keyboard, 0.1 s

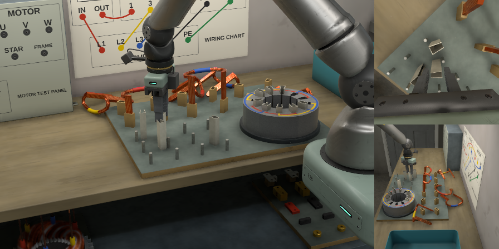R -76 643 1453, 0 100 0, 26 0 96, 31. Base. Camera 1532, -1 42 91, 100 2 0

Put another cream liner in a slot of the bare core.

> x10
